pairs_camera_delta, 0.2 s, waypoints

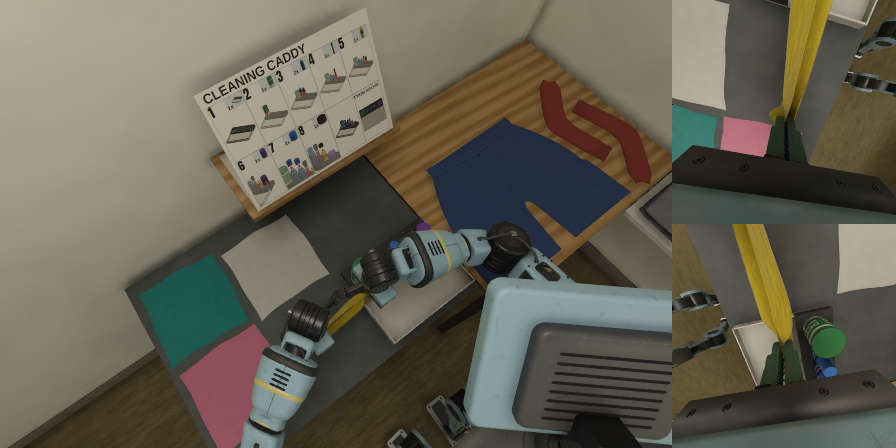R 91 178 1041, -1 38 92, -60 -74 30, 4. L -54 279 993, 0 41 91, 59 74 -33, 2. Base. Camera 1210, 0 -40 -92

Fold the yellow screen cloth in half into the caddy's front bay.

R: position x=+41 y=-32 z=+14 rotation rx=+0.0 ry=+0.1 rz=+0.5 grip=-4 | L: position x=+41 y=-31 z=+14 rotation rx=-0.1 ry=+0.3 rz=-0.1 grip=-2 | base forward=+0 left=+0 turn_left=+0.0
